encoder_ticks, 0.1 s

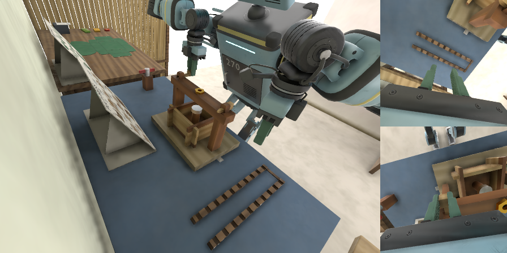R joints 132 29 -89 124 -75 90 95, 362 -77 242, 0 0 -100, 0 100 0, 19. L joints 130 62 -83 96 98 -108 -40, 496 388 294, -1 0 -100, -97 -24 1, 34. Torso joints 395. Base. Camera 849 513 567, -51 -57 -65, -80 59 11
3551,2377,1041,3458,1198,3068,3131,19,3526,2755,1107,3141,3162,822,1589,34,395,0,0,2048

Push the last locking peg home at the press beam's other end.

3547,2379,1038,3446,1196,3070,3117,0,3526,2755,1107,3140,3162,822,1589,34,395,0,0,2048
